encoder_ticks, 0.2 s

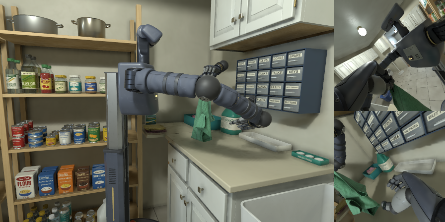R joints 86 28 -115 60 5 61 146, 561 -30 1089, -66 65 -37, 70 72 1, 43, tips 15 18 125, 21 76 125, 4 76 125, -12 76 122, -27 78 110. L joints 81 43 -55 90 154 -95 -62, 403 124 1317, -35 -44 -83, 51 65 -56, 0, tips 12 -42 124, 21 -50 126, 4 -51 126, -13 -47 122, -28 -49 109. Torso joints 806. Base. Camera 288 -1078 1286, -9 99 -13, 100 10 1
3025,2364,734,2735,2108,2745,3705,43,15,18,125,21,76,125,4,76,125,-12,76,122,-27,78,110,2965,2539,1420,3069,3796,964,1343,0,12,-42,124,21,-50,126,4,-51,126,-13,-47,122,-28,-49,109,806,0,0,2048

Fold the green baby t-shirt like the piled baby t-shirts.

3026,2365,735,2736,2108,2745,3705,43,15,18,125,21,75,125,4,76,125,-12,76,122,-27,78,110,2965,2539,1420,3070,3796,965,1344,0,17,-56,119,20,-40,122,5,-46,124,-13,-48,122,-28,-50,109,806,0,0,2048
